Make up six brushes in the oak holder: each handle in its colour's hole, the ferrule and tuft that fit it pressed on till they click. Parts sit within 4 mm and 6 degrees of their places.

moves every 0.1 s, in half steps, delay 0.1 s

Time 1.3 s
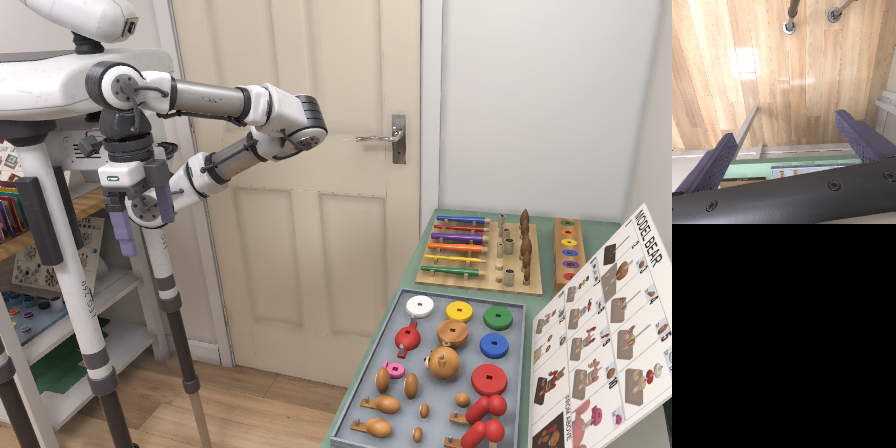C524 R422585427500600499518501598110e480558490

hold
R500496500
R500482500e500482500
R500466500e500464500
R500450500e500450500
R500444500e497448499
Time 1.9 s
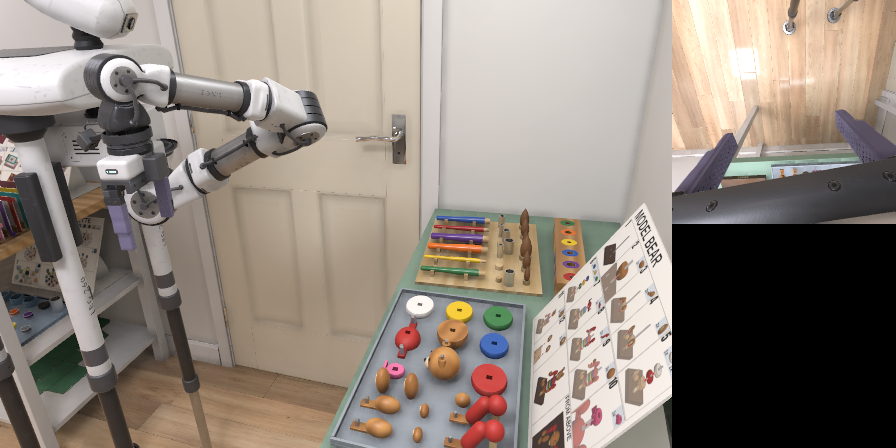C524 R422581427500600499518501598110e480555490

R500444500e497450499
R500452500e499454498
R500454500e500454500
R500456500e500454500
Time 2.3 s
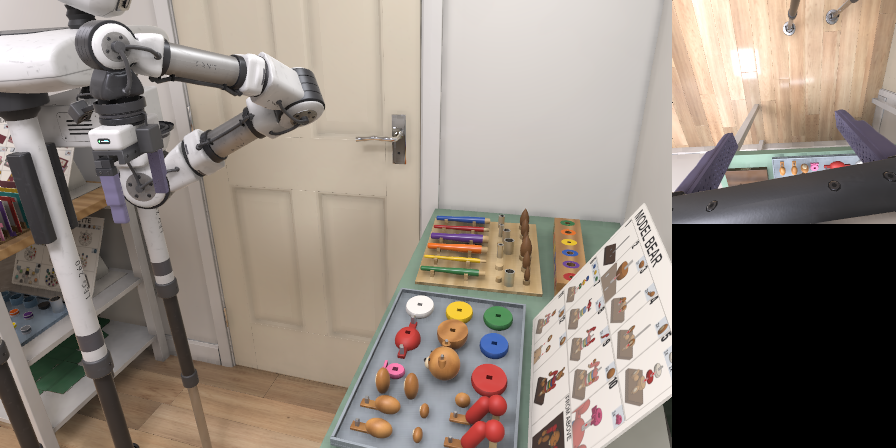C524 R422570427500600499518501598110e479545490

R500464500e503460501
R500480500e503472501
hold
hold
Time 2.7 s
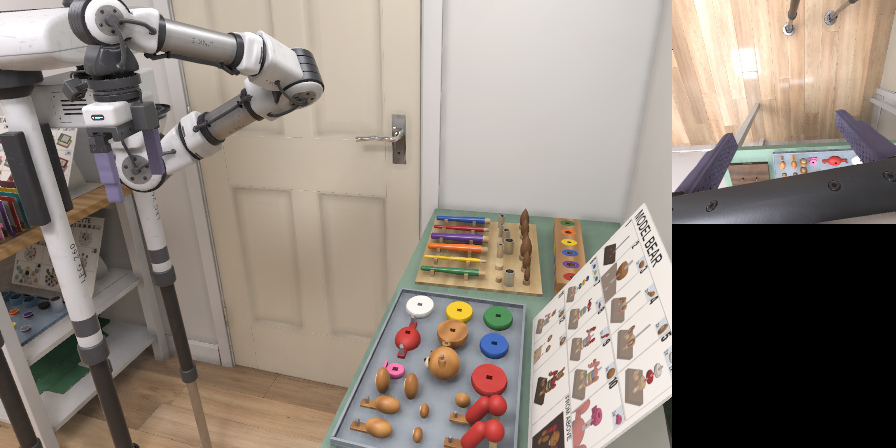C524 R422563427500600499518501598110e480537490

hold
hold
hold
hold
R495498498497502502500
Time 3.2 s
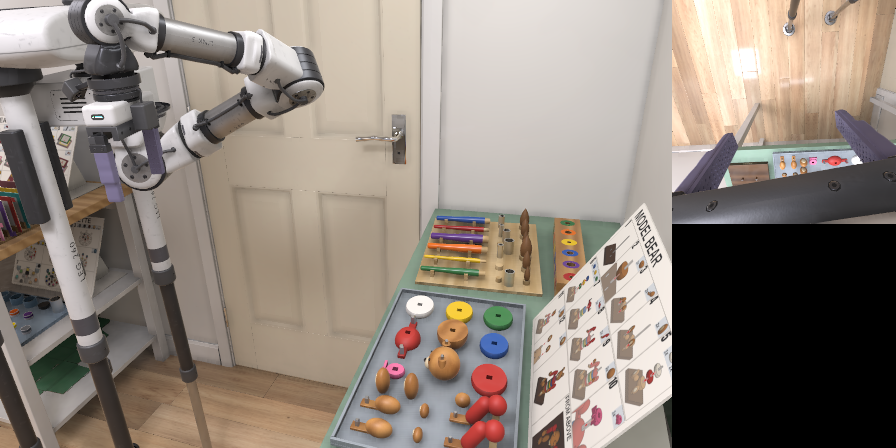C524 R422563427500600499518501598110e480537490

R484492493492504507500
R469484485486510512500
R454472480479514516500e509524479
R440460479472518523500e510532473
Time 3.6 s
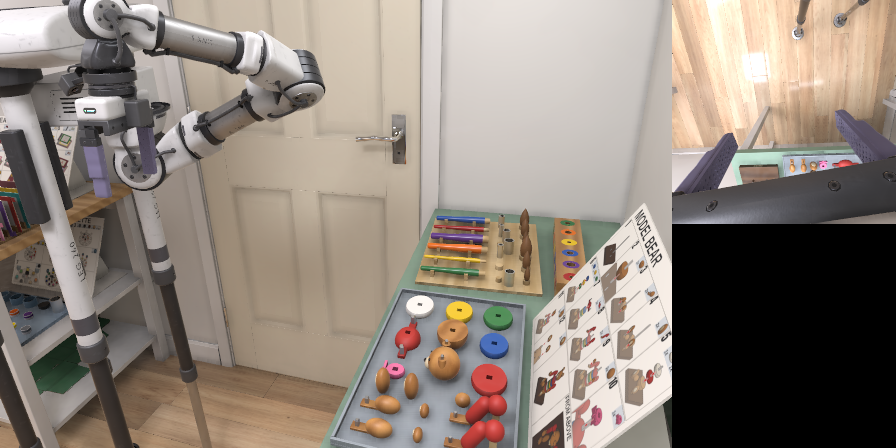C524 R418561426494600493522509597110e480538489

R427446481467522530500e513542470
R422432491463524537500e510544469
R423420509465522540500e507544468
R432412538474514540500e508542473
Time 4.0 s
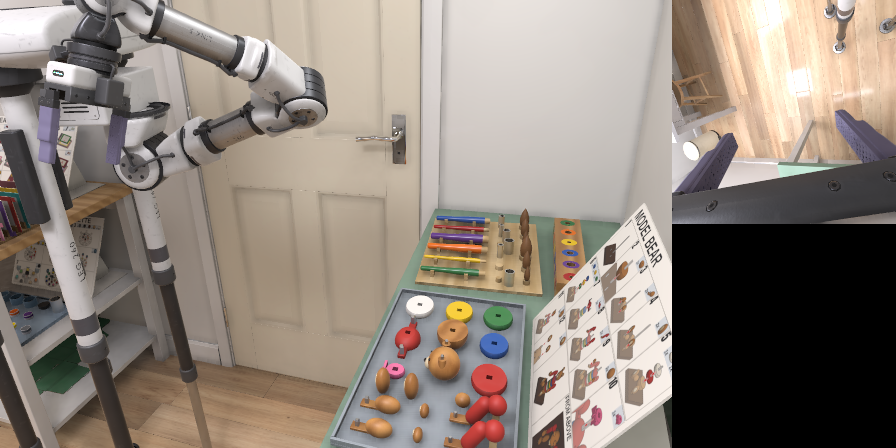C524 R404550423471592472531536588110e482545483

R450412574488506539500e505538476
R472420608505498536500e505532484
R492432636518494531500e504524491
R506446653524494526500e505524493
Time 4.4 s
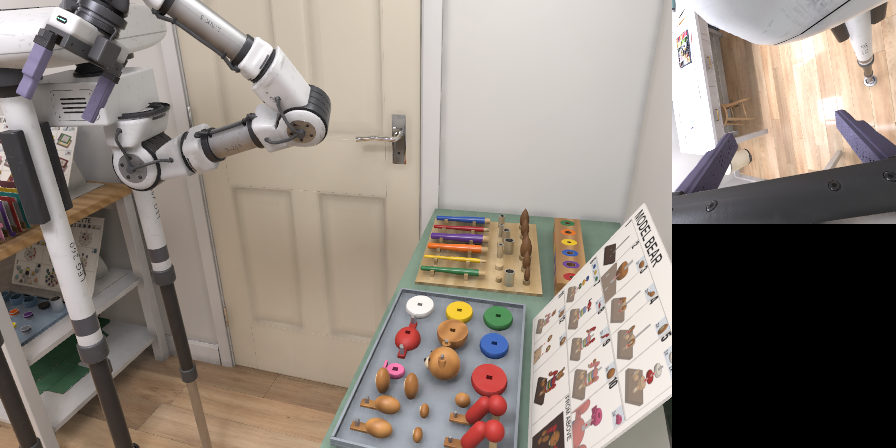C524 R395533439448579468522549585110e483552479

R521458663524494523500e505526497
R534474669526494517500e505528493
R544490675527496512500e502522492
R544508684528502505500e497508486
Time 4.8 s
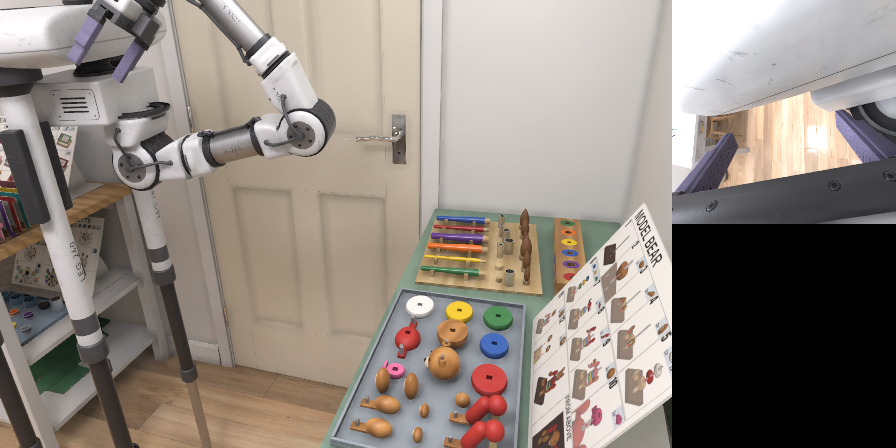C524 R399525472438575477511537592110e484557478

R540524693530508497500e493494479
R541540695531512485500e488476475
R551552683529514474500e485464474
R569564666526512469500e482462471
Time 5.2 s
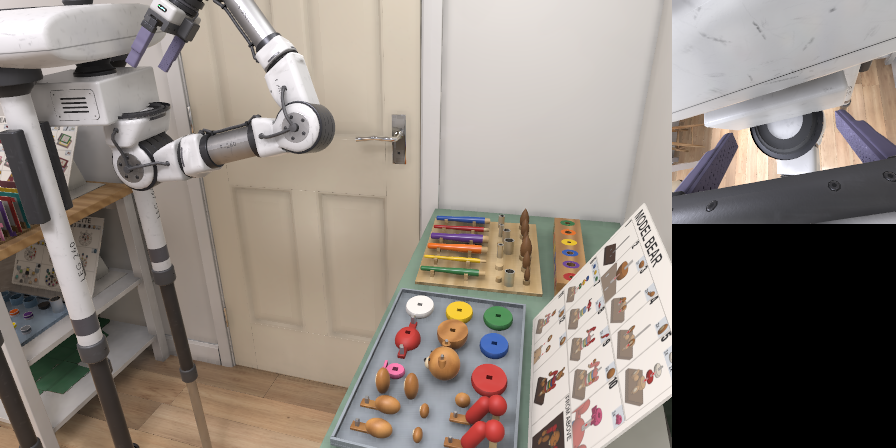C524 R408531510440579494516520597110e483557475

R584572645521510465500e481464470
R597578622517506461500e481466474
R605578597510504457500e481466479
R609578574506500458500e481470479
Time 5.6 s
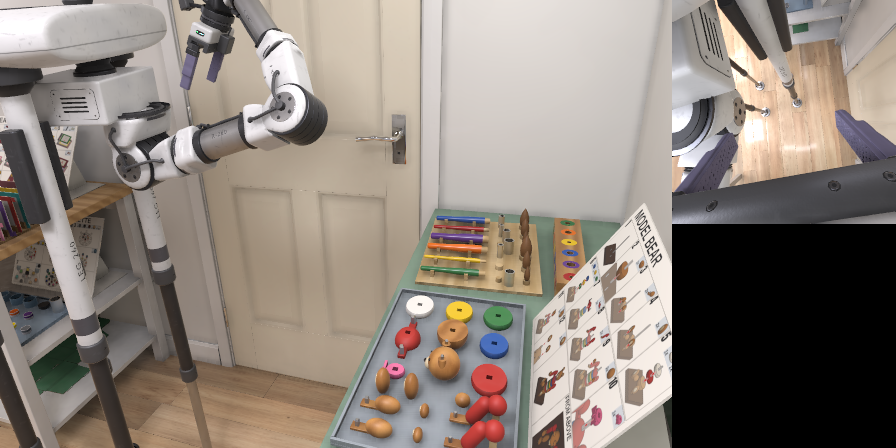C524 R425546537459591507524503597110e480550470

R608574554502498460500e482474480
R601566537497494463500e484476484
R593556523495494466500e485478486
R582546511492494470500e486480487
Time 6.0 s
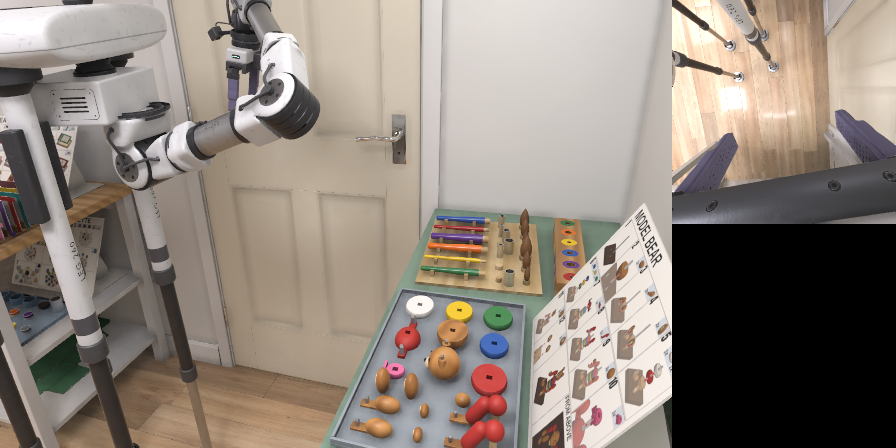C524 R445560547483598506521498598110e477545467

R568536503492494474500e490484490
R553528500494494481500e492488491
R538520499497496486500e493492492
R522510499498498492500
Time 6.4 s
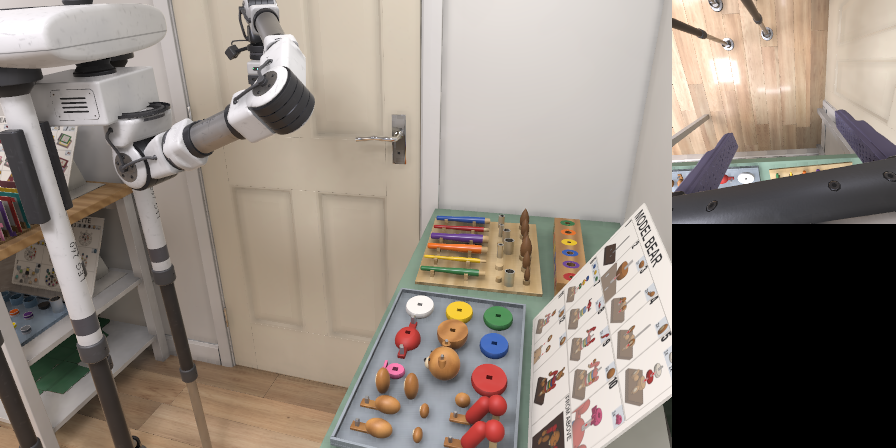C524 R458568548497600501517500598110e475542465

hold
R500500500499500498500
R500500500
R500500500
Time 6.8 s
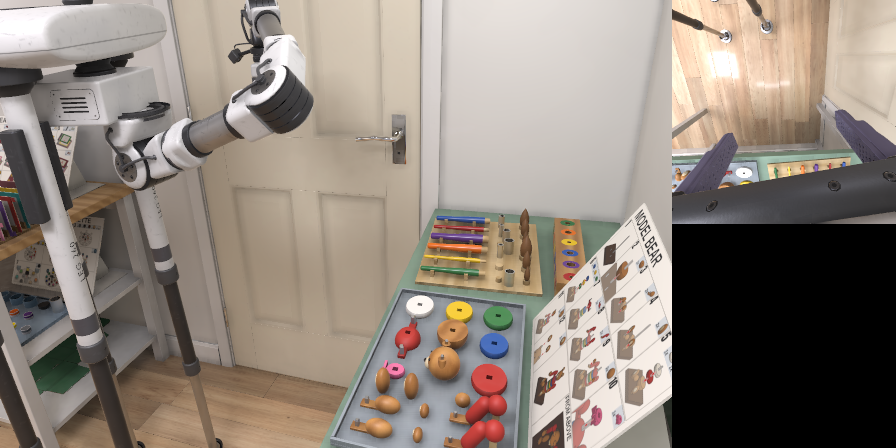C524 R460569548500600500517500599110e475542464

hold
B503502499
B509506497
B519511494
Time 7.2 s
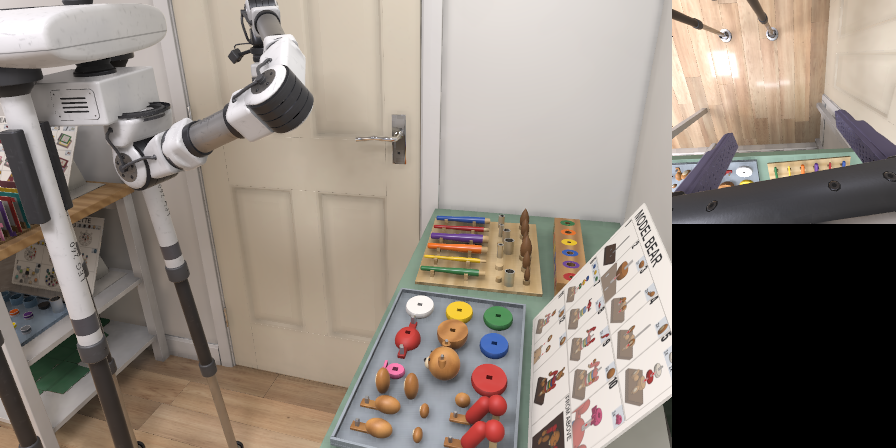C524 R460568548500600500517500599110e475542465

B529517491
B538523489
B546528486
B552532484
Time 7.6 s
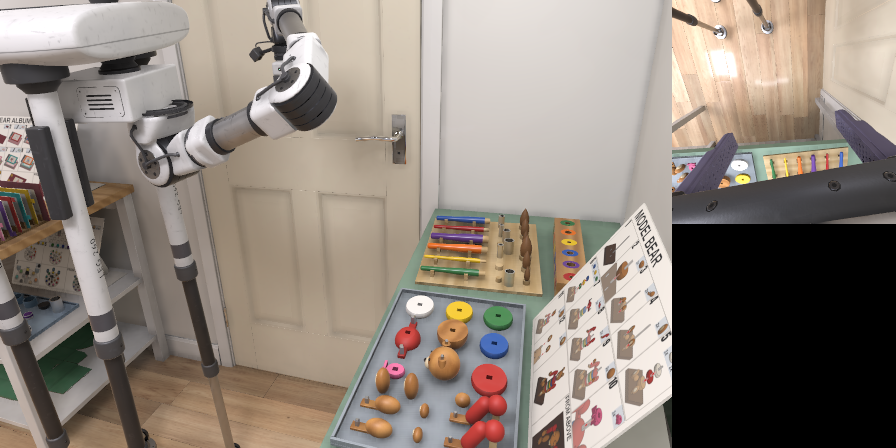C524 R474568549500600500520500598110e485542466

B557535482
B560536482
B562537481
B562537481
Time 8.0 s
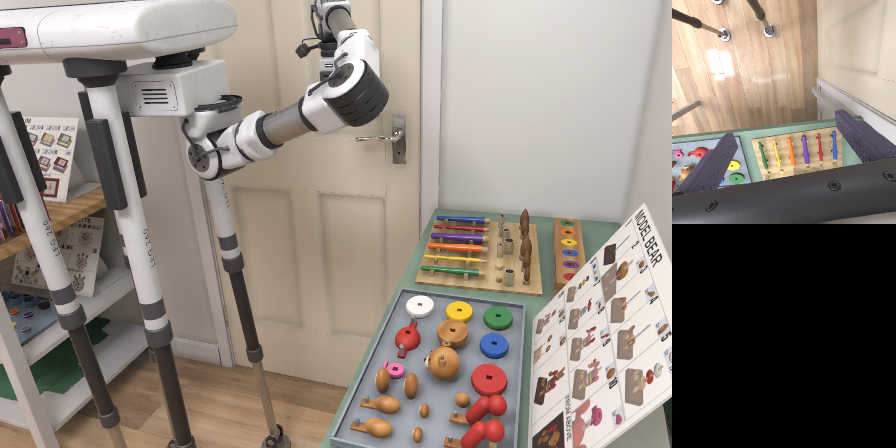C524 R502569553500600500524500597110e507542468

B560536481
B557534483
B552531484
B545527486
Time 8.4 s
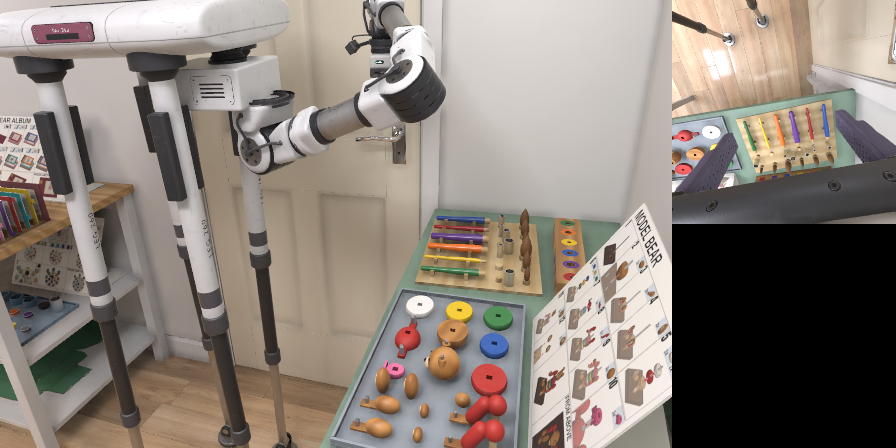C524 R530569554500600500529500596110e531542470

B537523488
B528518491
B519512494
B509505497
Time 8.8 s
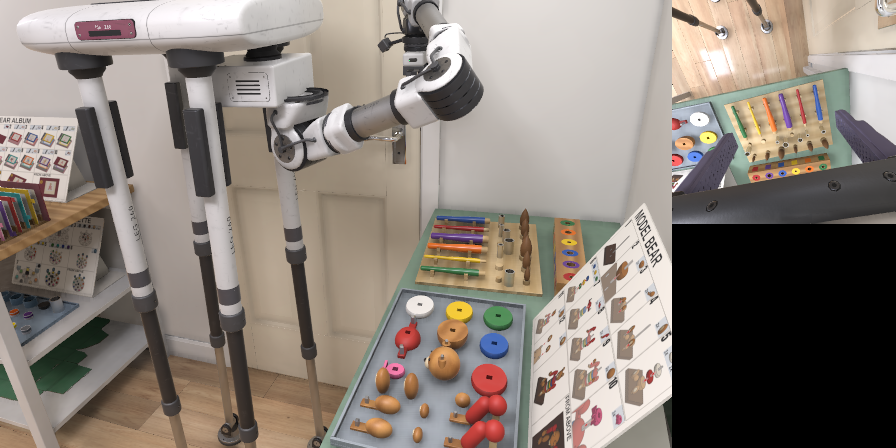C524 R547569554500600500532500595110e547542470

hold
hold
hold
hold
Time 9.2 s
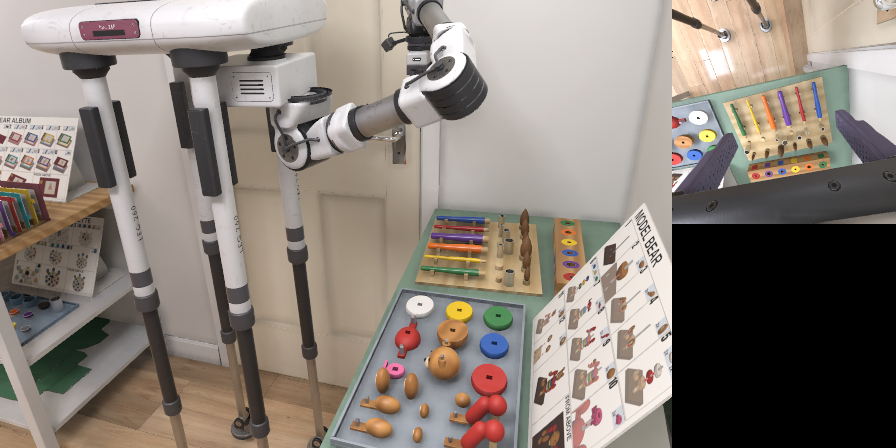C524 R547568554500600500533500595110e549542469

hold
hold
R507524496501500506460e487498482
R516552491504500516460e485516469
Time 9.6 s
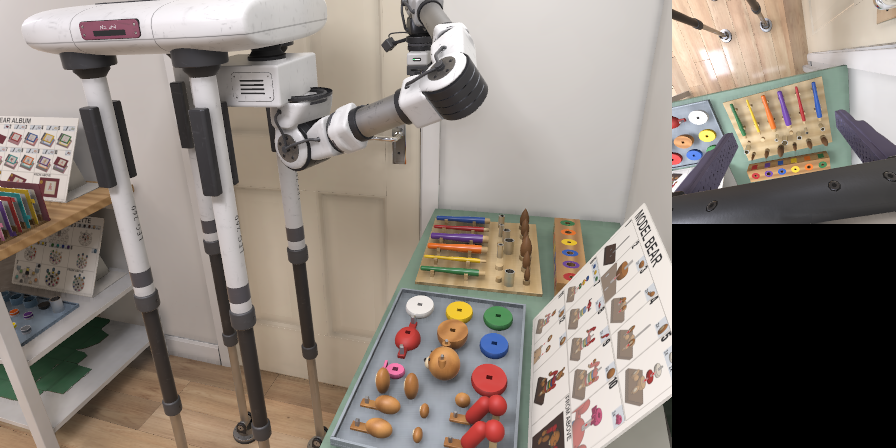C524 R548569554500600500533500595110e549542470

R526582485508498523460e493548463
R531596482510498526500e493558460
R535606480510498529500e494566462
R535606480511500531460e499578470
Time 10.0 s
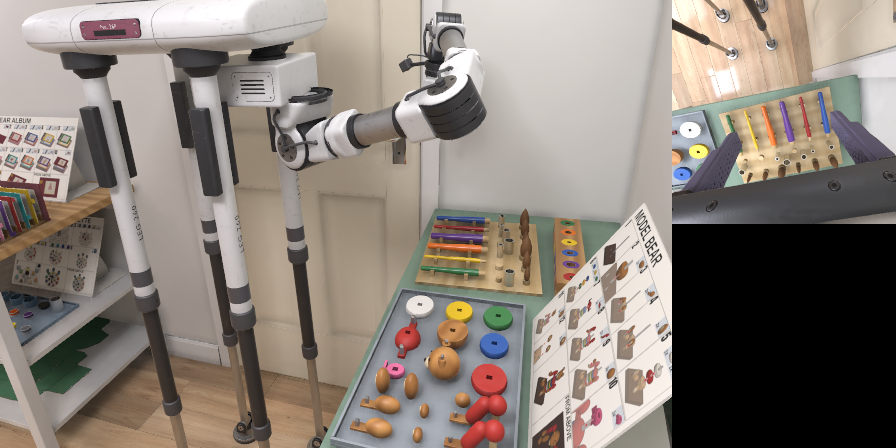C524 R553586551483598505532501595093e547549463

R537608479511500531460
R537608479511500531466
R537608479511498531500
R535606480511498531500
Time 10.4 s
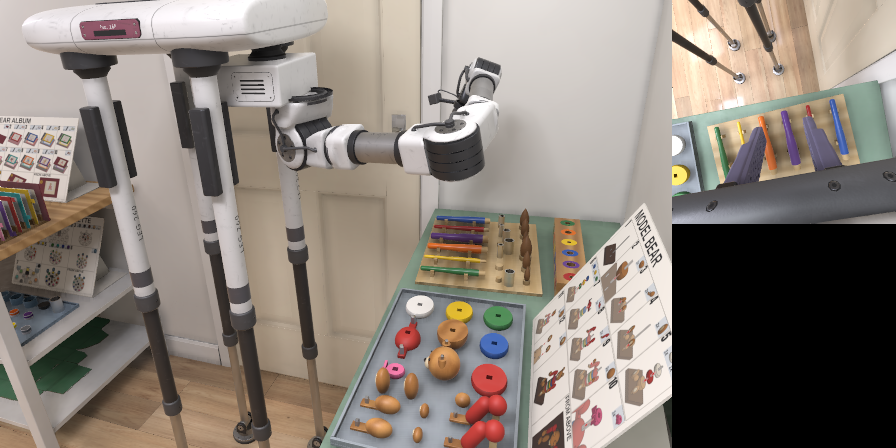C524 R560607547462592512531501595038e547566458

R537604479510498529500
R535602480510498529500
R531596482510498529500e503564514
R528588484509500527500e510530517
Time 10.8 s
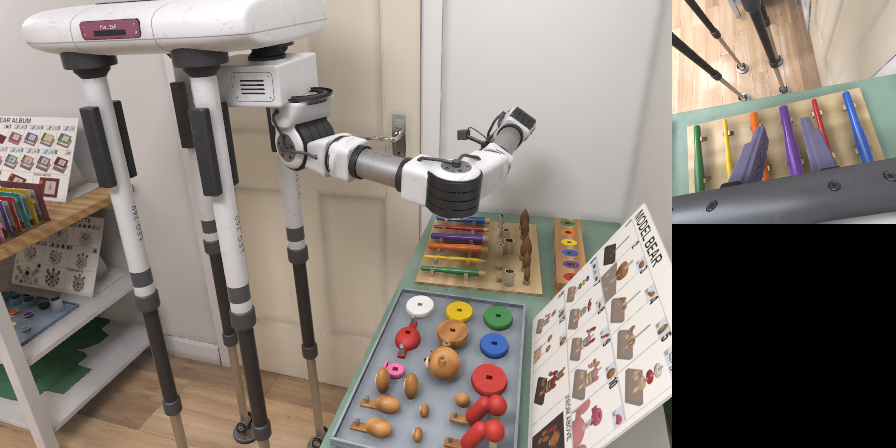C524 R567628543443580518530500595037e548584459

R521568488506500519500e508516514
R514548492505500513500e508516514
R505526497
hold
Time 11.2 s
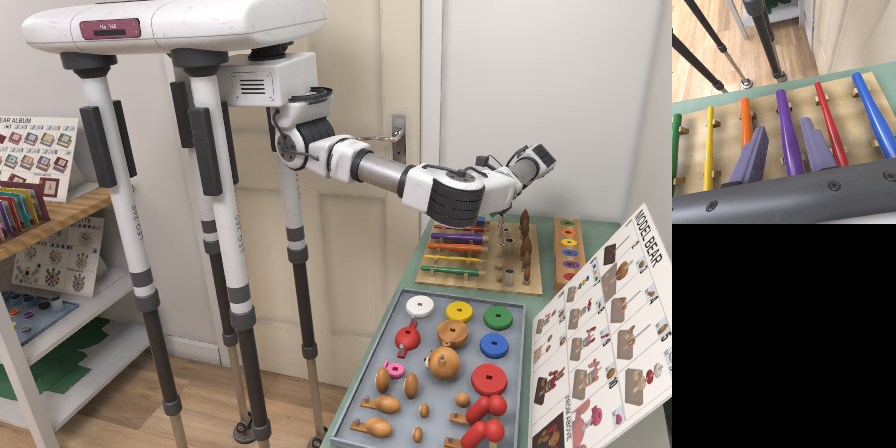C524 R570642540432570521530500596037e549591462

hold
hold
hold
R501512502
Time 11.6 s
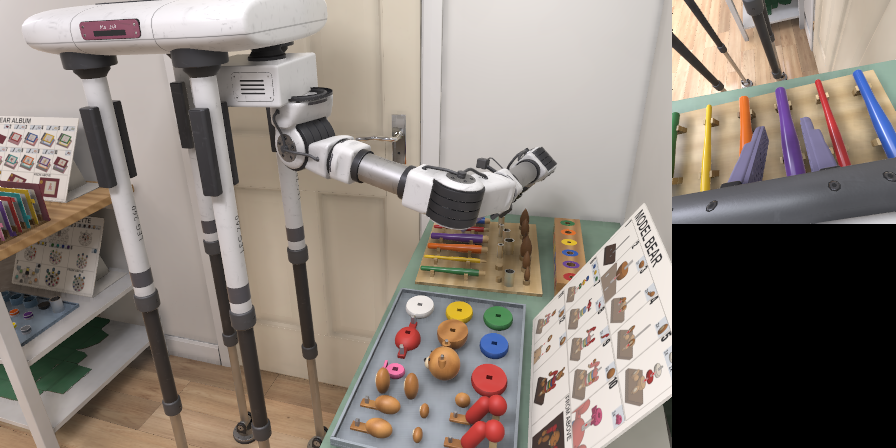C524 R570642540432571521530500596037e549591462

R501524502
R501538502500498500500
R501544502
R499540503
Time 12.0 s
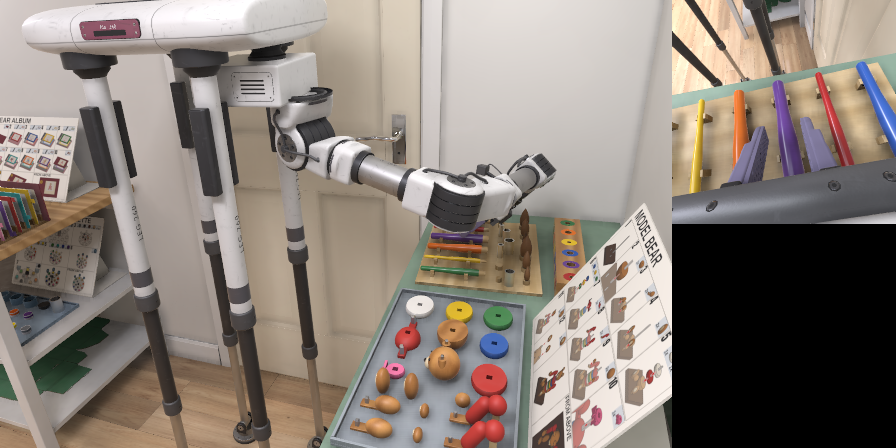C524 R570647541432571520529500596037e549593463

R500528500
R500514500
hold
R500500500
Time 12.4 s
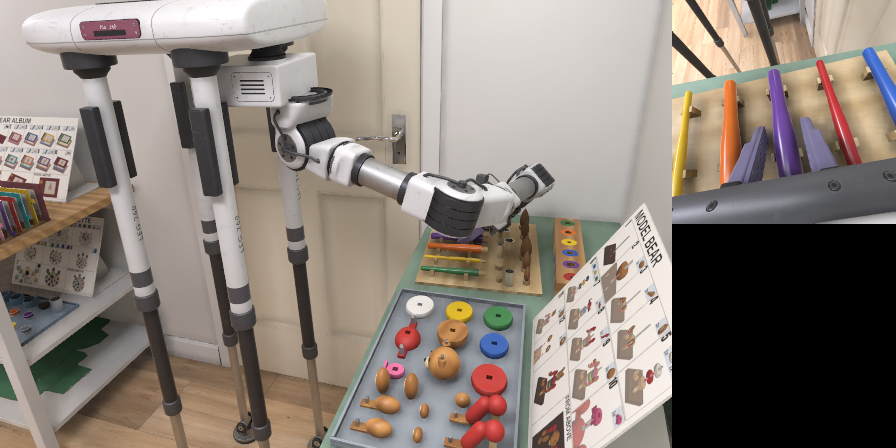C524 R570652541432571520529500596037e549596464

R500500500500500500463
hold
hold
hold
hold
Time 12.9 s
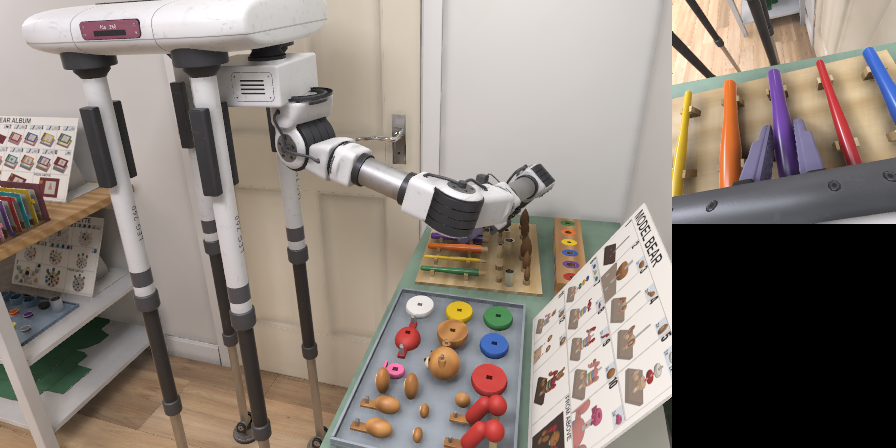C524 R570652541432571520529500596022e549596464

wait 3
R501484497499500498500
R502470496498500497500
R509458488496500489500
R515454478494500481500
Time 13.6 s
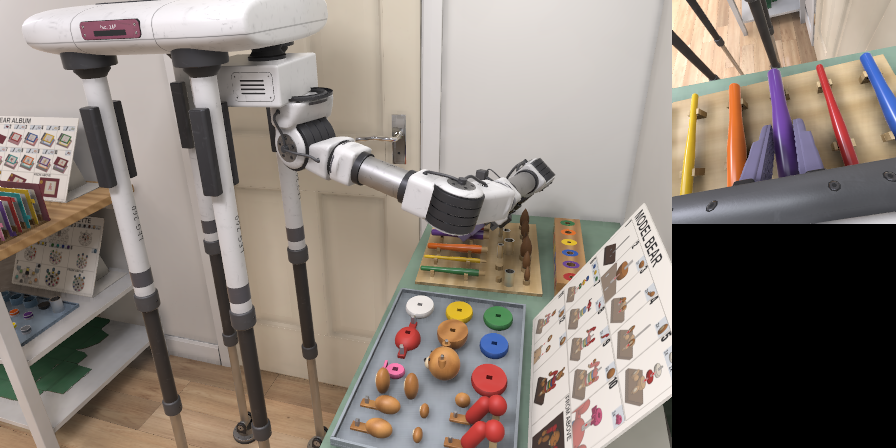C524 R571648540434572520529500596022e549594463

R523454468490502471500
R528456464489502465500
R531458462488500463500
R530458460488500463500
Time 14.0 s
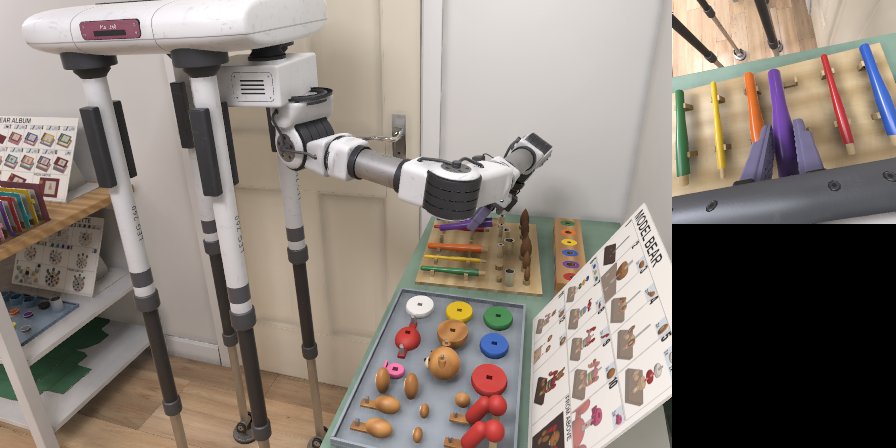C524 R576639534450586515529500596022e547585458

R532462459487502461500
R533466456487502461500
R536470454487500461500
R539474451488500463500
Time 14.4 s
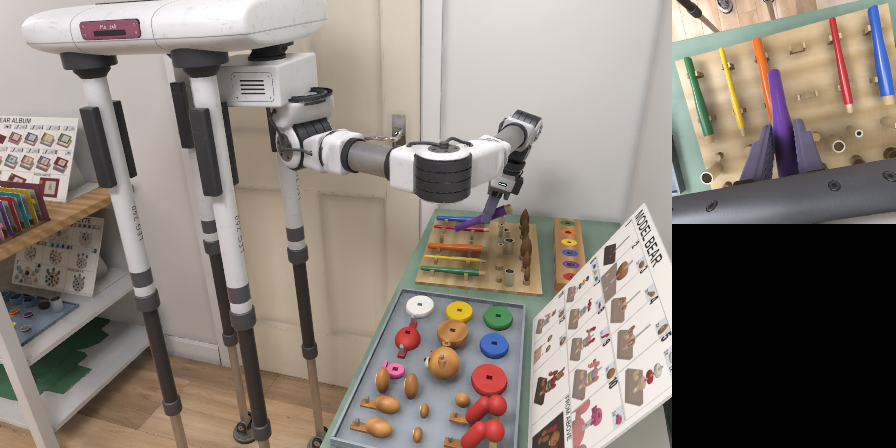C524 R582632525475597507530501595022e542574451

R539478448488502463500
R540478445488502463500
R539478448487502461500
R541476447486500462500
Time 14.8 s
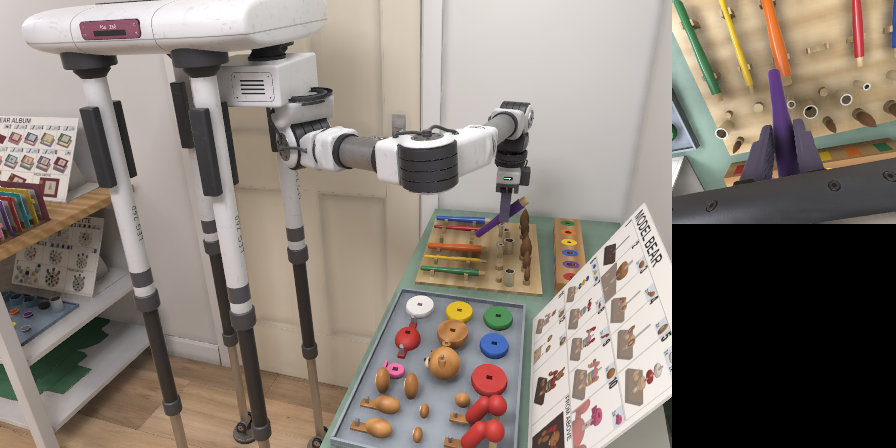C524 R590627515501600499531500595022e535568446

R539476448486500462500
R541474447487502461500
R538474446489502460500
R539476448488500463500
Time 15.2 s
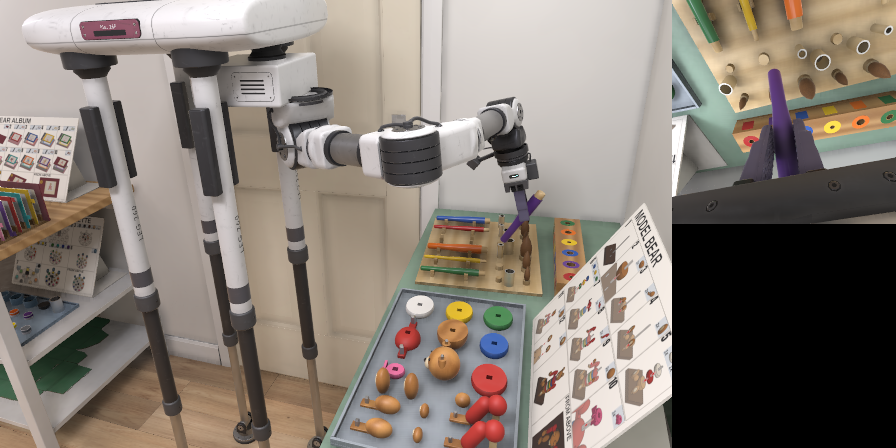C524 R598622504527596490532501595022e527563441

R541480454488500463500
R541488463487502461500
R540496473487502461500
R540500482488502463500
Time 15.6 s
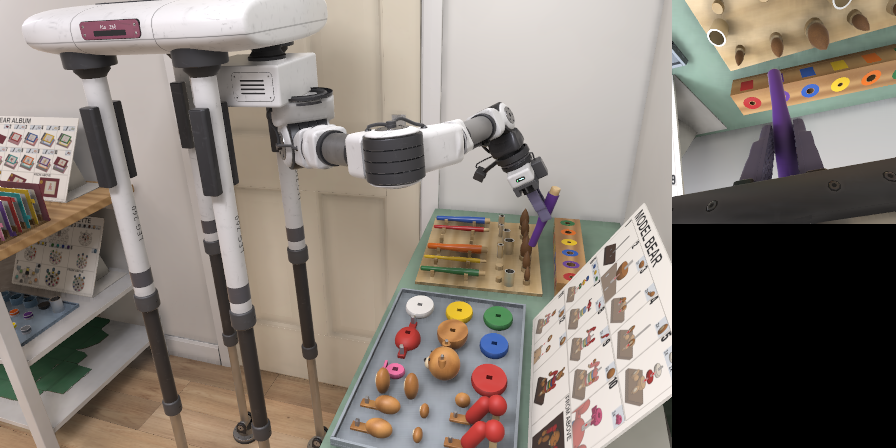C524 R607619496551584482532500595022e520561437

R534502487489500469500
R526502492493500476500
R513500495497500486500
hold
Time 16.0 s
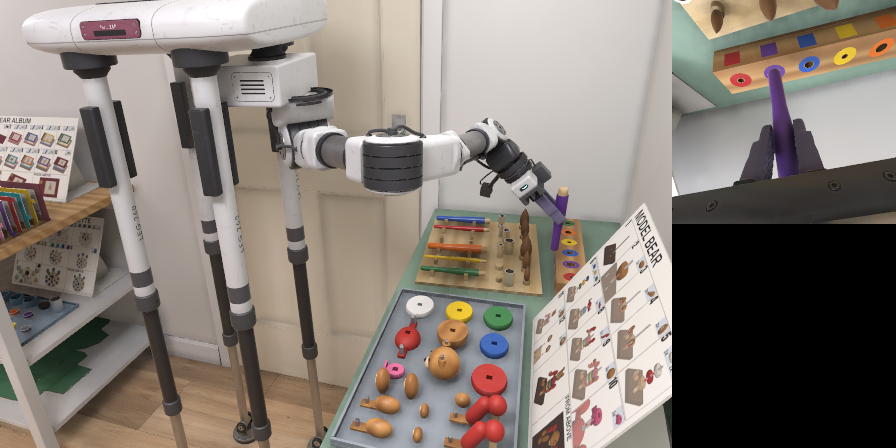C524 R613619493566572477532500595022e519564436

hold
hold
R513508495
R527516487
R537524484
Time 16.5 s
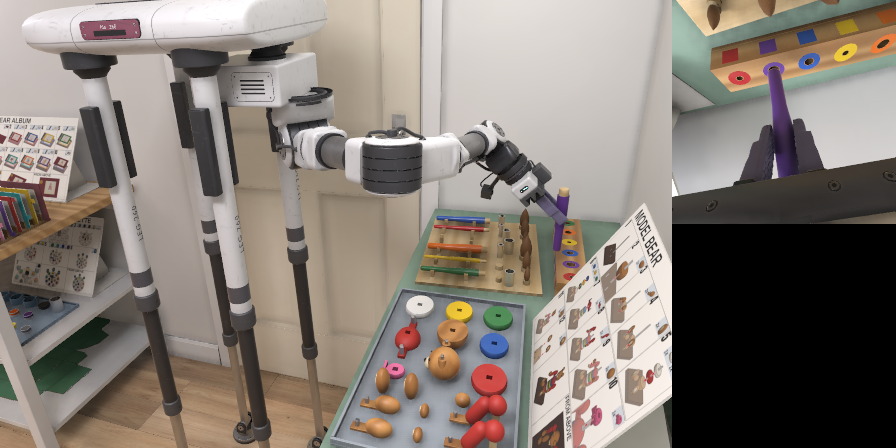C524 R614620493567571477532500595022e519565436

R534526483
R524526489
R511528496
R504534500
